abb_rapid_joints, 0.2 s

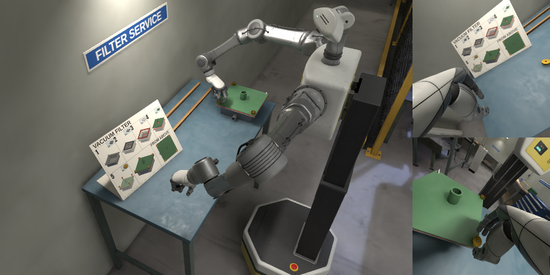R joints 82 35 -124 50 -32 83 23, 615 -208 117, 1 2 -100, -97 23 -1, 36, tips 14 24 134, 26 77 135, 7 76 135, -11 43 71. L joints 34 109 -90 123 -14 -18 112, 422 504 173, 0 0 -100, -100 0 0, 9, tips 16 -33 134, 16 -69 135, 7 -47 80, -11 -44 71. Torso joints 855. Base. Camera -51 1210 1250, 34 -65 -68, -88 -47 0
T_ROB_R: MoveAbsJ [82.1,34.7,-124.2,49.6,-32.4,83.3,22.5], vmax, fine, tool0;
T_ROB_R: g_MoveTo 35.9;
T_ROB_R: Set_thumb [14.3,24.3,133.6];
T_ROB_R: Set_index [25.8,76.6,135.2];
T_ROB_R: Set_middle [7.4,76.1,134.8];
T_ROB_R: Set_ring [-10.7,43.5,71.0];
T_ROB_L: MoveAbsJ [34.4,108.6,-90.3,122.7,-13.6,-17.9,112.4], vmax, fine, tool0;
T_ROB_L: g_MoveTo 9.3;
T_ROB_L: Set_thumb [15.6,-32.5,134.0];
T_ROB_L: Set_index [16.4,-68.6,135.2];
T_ROB_L: Set_middle [6.7,-47.3,80.1];
T_ROB_L: Set_ring [-11.0,-43.5,71.2];
Set_torso [854.7];
Set_base [0.0,0.0,0.0];

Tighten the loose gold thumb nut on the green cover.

T_ROB_R: MoveAbsJ [84.8,29.3,-124.8,48.9,-47.6,88.5,3.6], vmax, fine, tool0;
T_ROB_R: g_MoveTo 35.6;
T_ROB_R: Set_thumb [13.9,24.0,133.7];
T_ROB_R: Set_index [25.7,75.9,135.2];
T_ROB_R: Set_ring [-10.7,43.6,70.7];
T_ROB_L: MoveAbsJ [34.3,108.4,-90.4,122.6,-14.1,-17.9,112.9], vmax, fine, tool0;
T_ROB_L: g_MoveTo 9.2;
T_ROB_L: Set_thumb [15.4,-32.5,134.0];
T_ROB_L: Set_index [16.2,-69.4,135.0];
T_ROB_L: Set_middle [7.0,-47.6,80.0];
T_ROB_L: Set_ring [-11.0,-44.2,70.8];
Set_torso [856.1];
